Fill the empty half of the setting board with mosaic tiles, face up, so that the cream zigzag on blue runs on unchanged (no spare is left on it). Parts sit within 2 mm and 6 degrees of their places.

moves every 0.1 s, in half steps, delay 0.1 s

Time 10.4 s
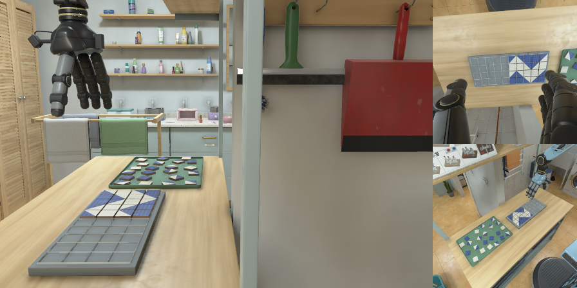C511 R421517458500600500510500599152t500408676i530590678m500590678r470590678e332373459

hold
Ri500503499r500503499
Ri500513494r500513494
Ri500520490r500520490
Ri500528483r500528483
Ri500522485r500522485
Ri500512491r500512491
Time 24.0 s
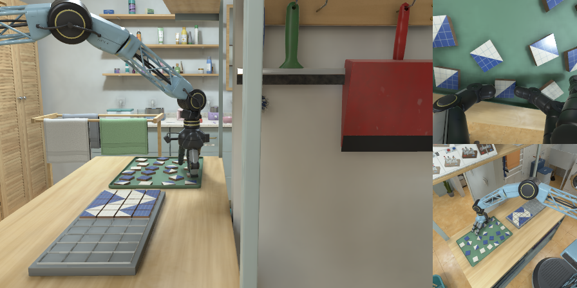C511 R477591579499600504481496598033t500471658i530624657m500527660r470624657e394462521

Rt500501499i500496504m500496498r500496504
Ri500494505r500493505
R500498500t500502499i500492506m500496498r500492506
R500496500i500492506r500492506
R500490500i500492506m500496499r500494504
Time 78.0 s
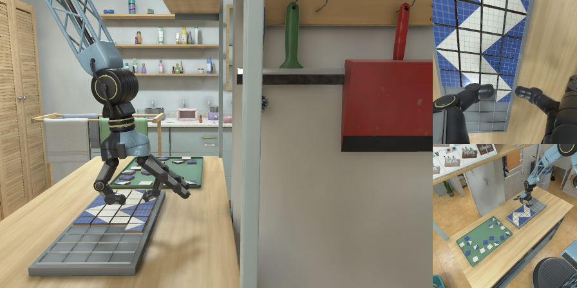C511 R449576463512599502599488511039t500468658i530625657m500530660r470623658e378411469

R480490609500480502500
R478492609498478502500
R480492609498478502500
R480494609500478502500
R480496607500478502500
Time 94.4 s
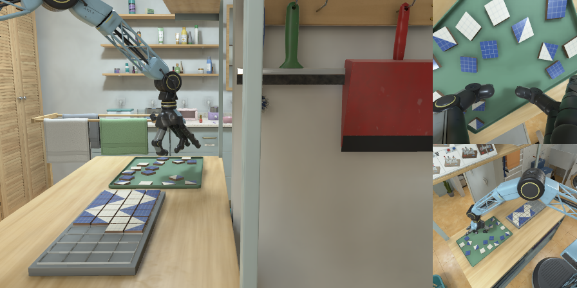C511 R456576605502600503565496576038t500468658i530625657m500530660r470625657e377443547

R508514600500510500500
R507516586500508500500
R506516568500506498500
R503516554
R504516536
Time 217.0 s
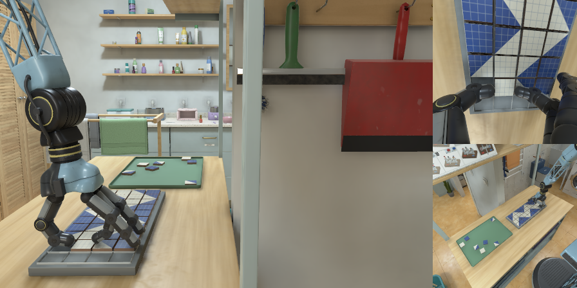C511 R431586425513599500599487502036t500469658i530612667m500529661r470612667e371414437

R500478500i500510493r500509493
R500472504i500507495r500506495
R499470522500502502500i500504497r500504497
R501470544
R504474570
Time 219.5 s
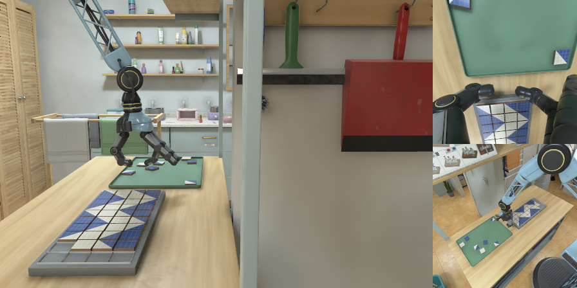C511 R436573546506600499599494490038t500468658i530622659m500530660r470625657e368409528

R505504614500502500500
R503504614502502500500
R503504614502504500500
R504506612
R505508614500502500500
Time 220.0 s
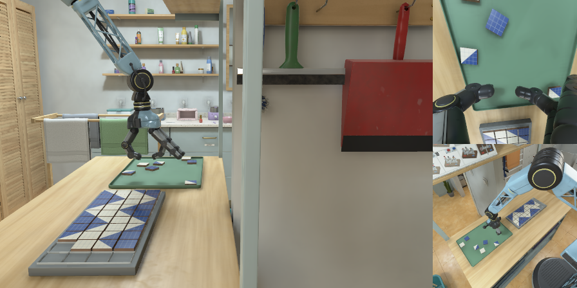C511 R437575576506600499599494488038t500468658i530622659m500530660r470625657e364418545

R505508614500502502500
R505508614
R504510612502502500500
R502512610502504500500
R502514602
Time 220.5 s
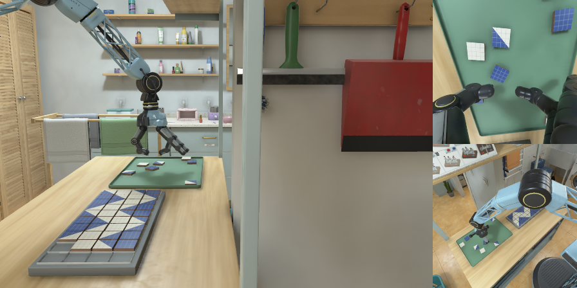C511 R438577603504600499599496485038t500468658i530622659m500530660r470625657e362428557

R503516588
R504516568
R501514552502500500500
R502514536
R501516524
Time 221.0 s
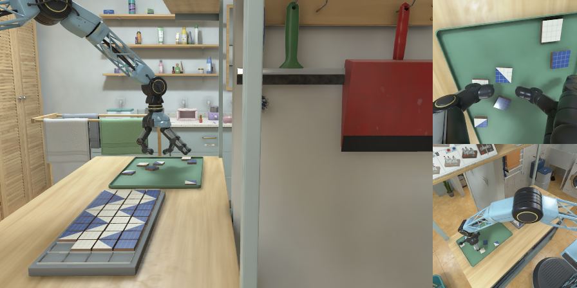C511 R439581622503600499599496484038t500468658i530622659m500530660r470625657e361442567

R501516512
R500514502
R500510498
R500506498
R498504500
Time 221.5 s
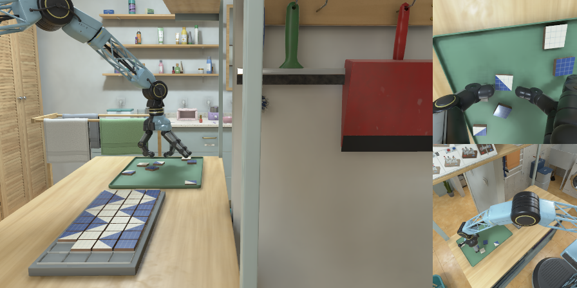C511 R439585625504600500599496485038t500468658i530622659m500530660r470625657e362447568

hold
hold
R500500500
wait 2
R500514498
R500526496
R500528496
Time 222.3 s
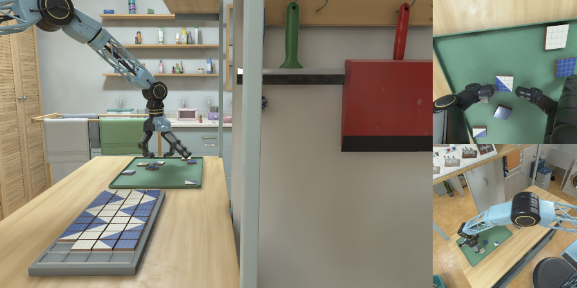C511 R439587625504600500599496485038t500468658i530622659m500530660r470625657e362449569

R500518498
R500508500
R500504500
hold
hold
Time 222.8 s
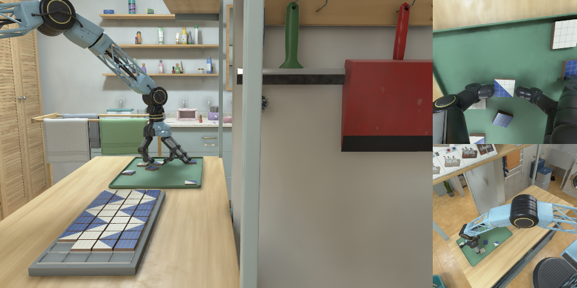C511 R439591624504600500599496485038t500468658i530622659m500530660r470625657e363451569

R500500500
hold
Rt500502500i500502498m500498500
Rt500505500m500495500
Rt500505500
Rt500504500i500503497m500495500
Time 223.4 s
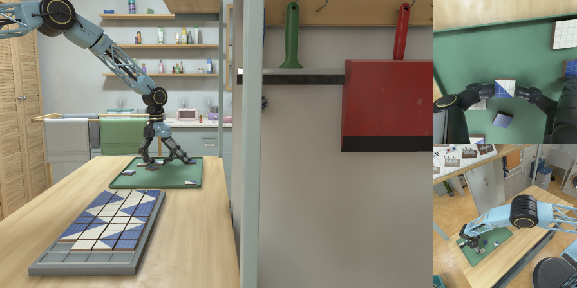C511 R439591624504600500599496485033t500471658i530621660m500527660r470625657e363451569

Rt500499499i500503497m500498499
Rt500501499i500500499m500496498r500497503
Ri500497502r500494505
R500498500t500502499i500496503m500496499r500492506
R500494500i500497502r500493505
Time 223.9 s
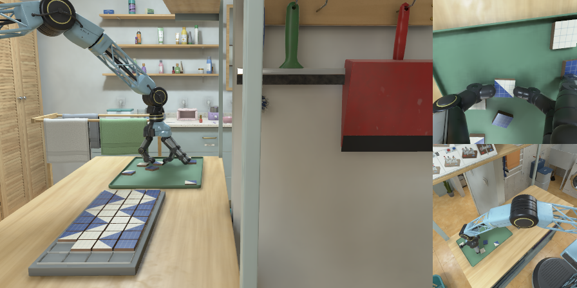C511 R439591624504600500599496484032t500471658i530617663m500526660r470620661e363451569

R498490500t500503499i500498501r500492506
R498486498i500499500r500492505
R500480498r500492505
R502474496
R499468482i500505497r500496502
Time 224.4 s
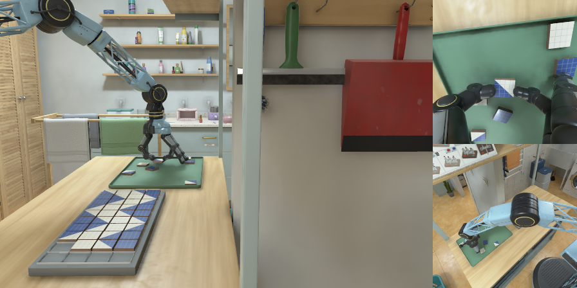C511 R439587624504600500599496484032t500471658i530609670m500526660r470608669e362449569

R496468462
R494468436
R493474416500498500500
R492480400
R490482390498498498500i500499500
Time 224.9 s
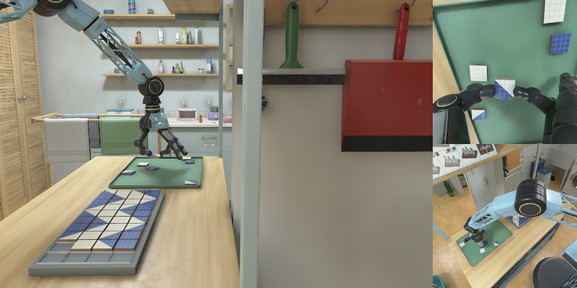C511 R437579607504600500599496486032t500471658i530614666m500526660r470605670e362432560

R489484384498498498500
R487486385i500498501
R489490384498496500500i500495503
R491492384i500494504
R489492384500498500500
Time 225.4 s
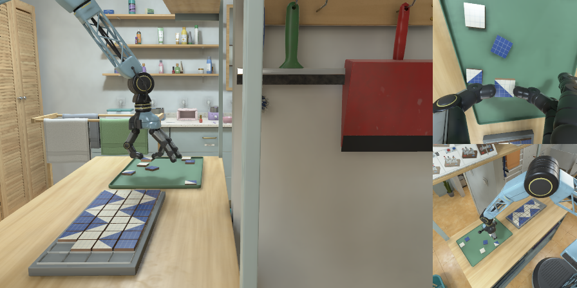C511 R435577580506600500599494488032t500471658i530610668m500526660r470605670e363420549

R489492384500498498500
R489492384498496498500
R489494386
R489496384500498500500
R489496382500498500500
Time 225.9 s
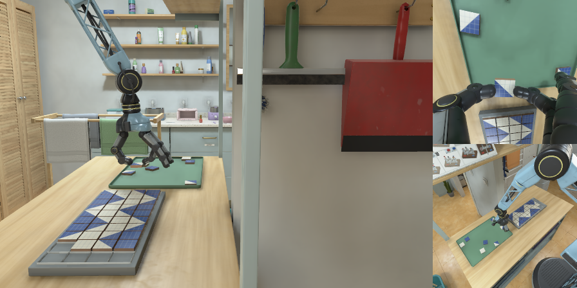C511 R432575550508600499599492491032t500471658i530606671m500526660r470605670e366409532

R489496382500496498500
R489496386
R489498386498496500500
R489498384
R487500385500498498500
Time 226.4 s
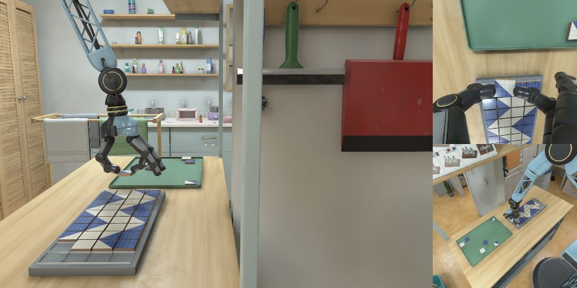C511 R429574519509600500599491494032t500471658i530606671m500526660r470605670e369403512

R489500384500498498500
R489500382500496498500
R489500384
R487502385500498498500
R489502384500498498500
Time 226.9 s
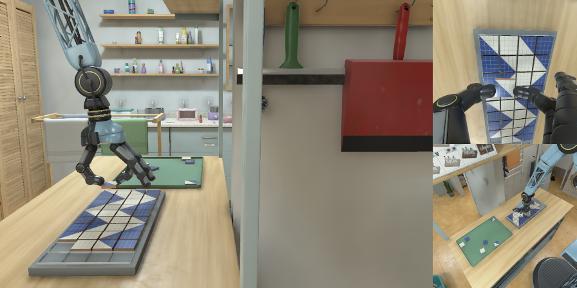C511 R426574486511599500599489497032t500471658i530606671m500526660r470605670e371400485

R489504384500496500500
R489504384
R489504384500498498500
R489506384500498496500
R489508384
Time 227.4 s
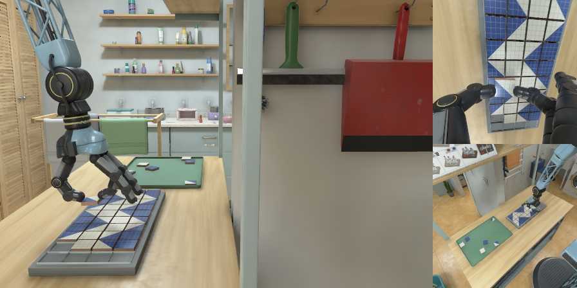C511 R423576456513599500599487500032t500471658i530606671m500526660r470605670e368401460

R489510386500498498500
R490512398
R489512410500498500500
R492512428
R495514444
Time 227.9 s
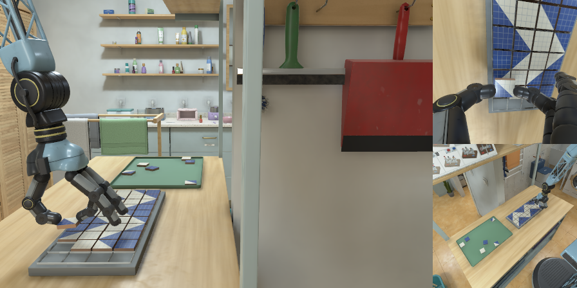C511 R420579430513599501599487502032t500471658i530606671m500526660r470605670e364405439

R496516462500500498500
R499516476
R499516490
R500514498
R500510500
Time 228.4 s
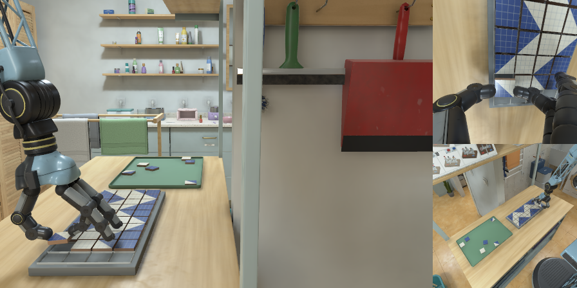C511 R420583425514599501599486502032t500471658i530606671m500526660r470605670e364408433

R500506500
hold
R498502500
hold
hold
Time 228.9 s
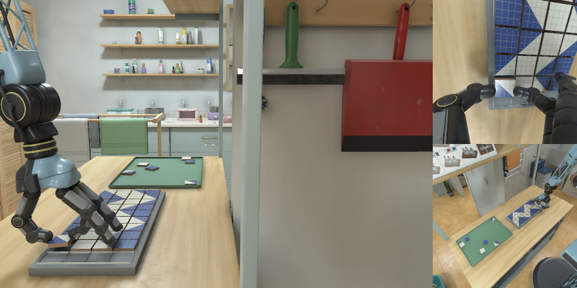C511 R420584424514599501599486502032t500471658i530606671m500526660r470605670e365409433

R500500500
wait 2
R500506502
R500510504500498500500t500502499i500501499r500502500
R500512502r500502499
R500508500i500502499r500502499
R500504500i500502499r500501499
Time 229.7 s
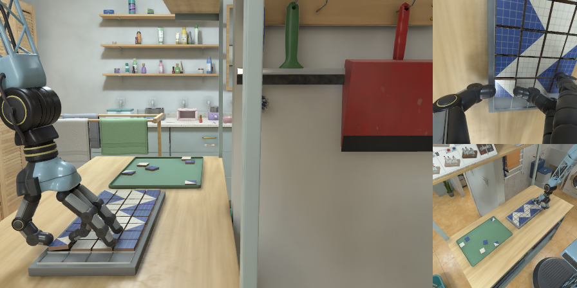C511 R420586425514599501599486503032t500471658i530607670m500526660r470607670e366411433

Ri500502499r500502499
R500500500i500501499r500502499
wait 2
R500500500500500502500t500501499m500498499
Rt500500501m500499500
R500500500498500502500t500499500m500501500
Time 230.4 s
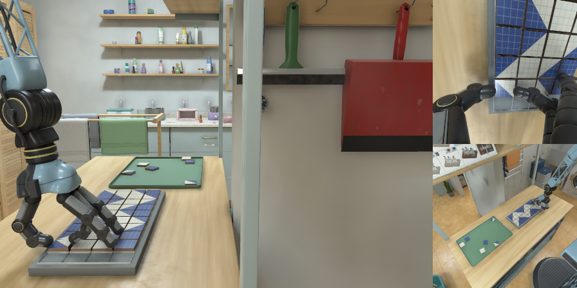C511 R420587425513599501599487503032t500471658i530609669m500526660r470610668e366411433

R500498500498500502500i500500501
R502496502500500502500t500498500m500502500
R500494500t500497500i500503498m500504500r500504497
R500490498t500498500i500508494m500503500r500509493
R500486500i500511491r500511492
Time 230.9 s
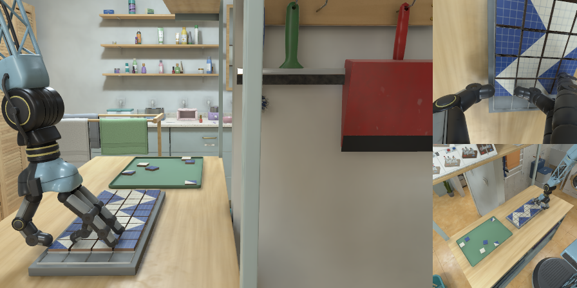C511 R420586425512599500599488503036t500469658i530611668m500529660r470611667e367411434

R500478500i500510492r500510493
R500472502i500507494r500507495
R507468516500494500500i500505496r500504497
R516468535500488502500
R525474559500482502500
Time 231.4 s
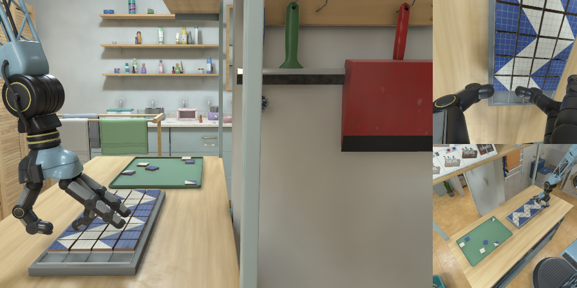C511 R421578428512599501599488507038t500468658i530624657m500530660r470624658e364405437

R534478576500476502500
R541482588500472502500
R543486594500470502500
R544492598500466502500
R544494598498464502500
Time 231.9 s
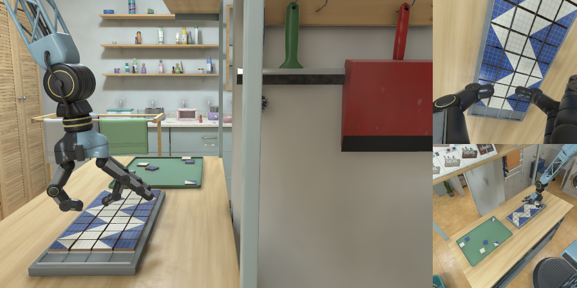C511 R432574451510599504594490532038t500468658i530624657m500530660r470624657e368404448

R544494596498466500500
R544496598500464502500
R544498596500464502500
R543500592500464502500
R541500594500464500500
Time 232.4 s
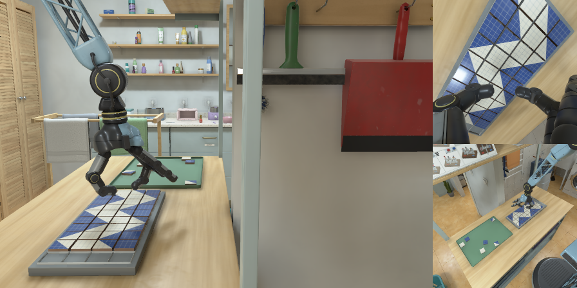C511 R442573474507600505581492558038t500468658i530624657m500530660r470624657e373407457

R541500594500464500500
R541502594498464500500
R543502594498464500500
R543504594500464500500
R543504592500464500500
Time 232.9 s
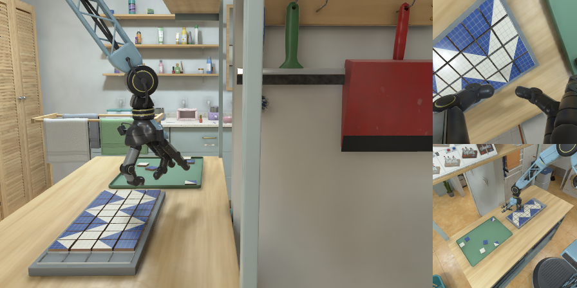C511 R454574501504600506554493584038t500468658i530624657m500530660r470624657e382416469

R543506594498466500500
R544506598498466500500
R542508600498466500500
R544510596500466500500
R544512596500466500500
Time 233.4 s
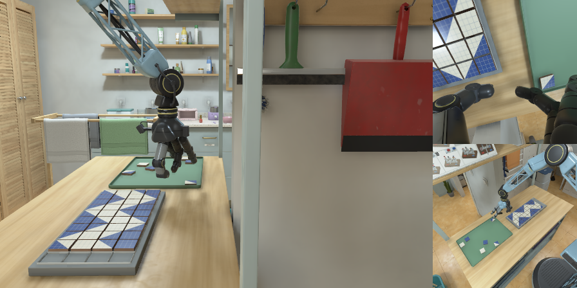C511 R465575524501600505528495596038t500468658i530624657m500530660r470624657e388426479

R544514596498468500500
R539516588498474498500
R532518576500478498500
R525516559500484498500
R521518545500490498500
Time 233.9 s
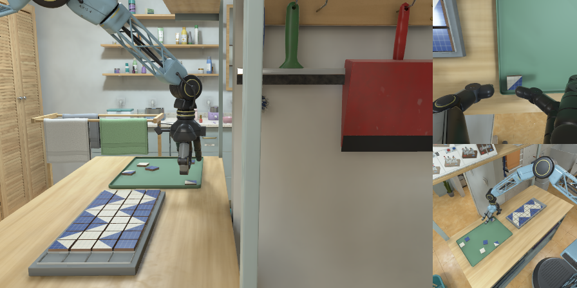C511 R475580547499600504502496600038t500468658i530624657m500530660r470624657e395444494

R514518529
R507518518
R504516506
R500514502
R500510500
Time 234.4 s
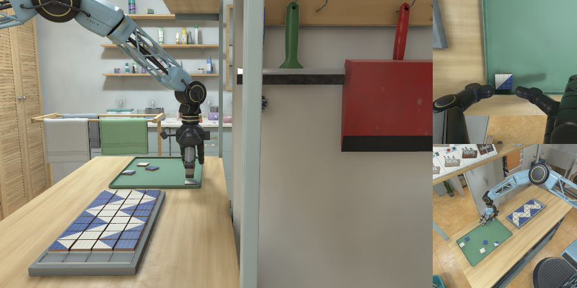C511 R478584552500600504501496600038t500468658i530624657m500530660r470624657e397450498

R500508500
hold
R498502500
R498500500
hold
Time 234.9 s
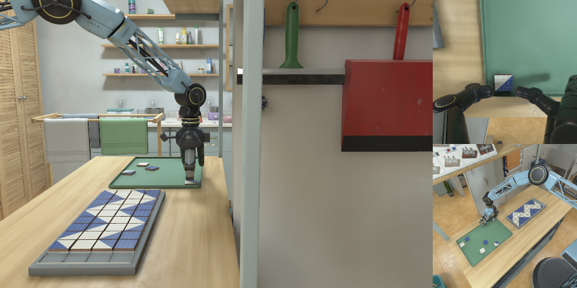C511 R478586552500600504501496600038t500468658i530624657m500530660r470624657e397451498

hold
R499502512504498500500
R497502524506494500500
R498502528508494500500
R498502530508496500500
R498502528508496502500
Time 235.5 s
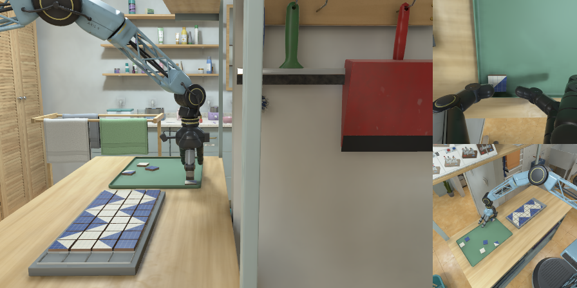C511 R477586557500600508497492600038t500468658i530624657m500530660r470624657e397452498

R498504528508494502500
R499508518
R498512506
R498512500
R498512500
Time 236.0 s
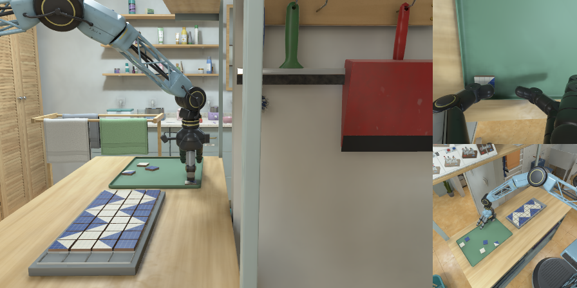C511 R477588561499599512494488599038t500468658i530624657m500530660r470624657e398456498

R500508500
hold
R500504504
R500504508
R501504514
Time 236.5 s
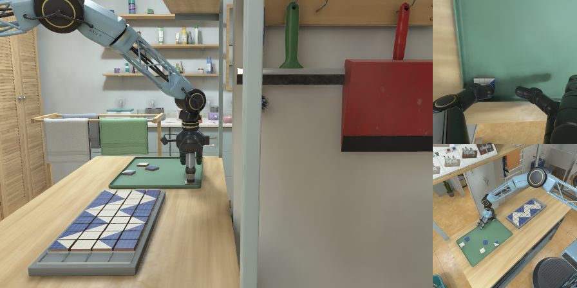C511 R477589562499599512495488599038t500468657i530624657m500530660r470624657e398456498

R501504516
R501504516
R501504512
hold
R498502502t500500501
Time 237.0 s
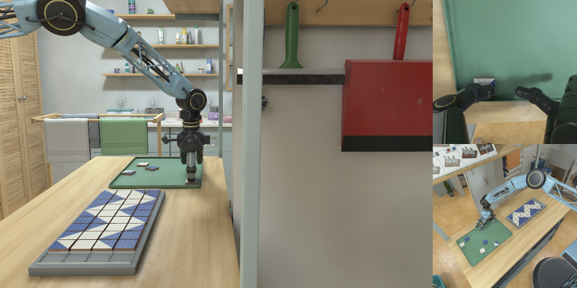C511 R477589565499599511495489599038t500468657i530624657m500530660r470624657e398457501

R498498502
R500494502
R500488500t500500501
R500482496
R501478486496500498500t500500499
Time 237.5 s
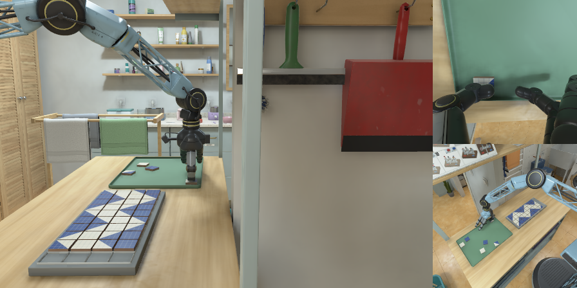C511 R477588565499599512494488599038t500468658i530624657m500530660r470624657e398456500

R503478474492500498500
R502482466488500501500
R502486462488500501500
R502490470490500499500
R501496480
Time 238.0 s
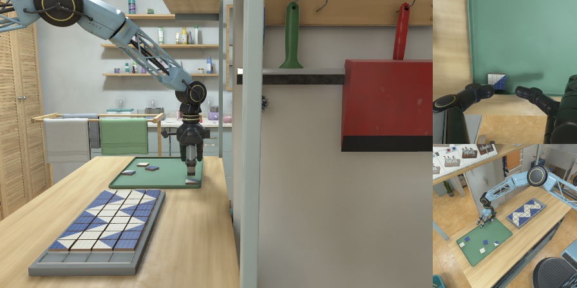C511 R478583558500600504494496600038t500468657i530624657m500530660r470624657e396450501

R499500488496500500500
R500502494
R500506498
R500510500
R500510500
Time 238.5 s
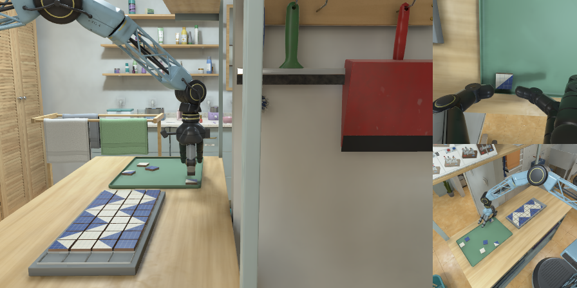C511 R478584555500600502494498600038t500468657i530624657m500530660r470624657e397451501

R498508500
R498504500
R500502500
hold
hold
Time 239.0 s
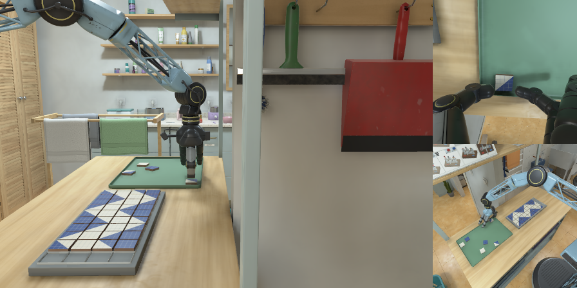C511 R478585555500600502494498600038t500468657i530624657m500530660r470624657e397452501

hold
R500514500
R500526500
R500528500
R502516500
R500508498
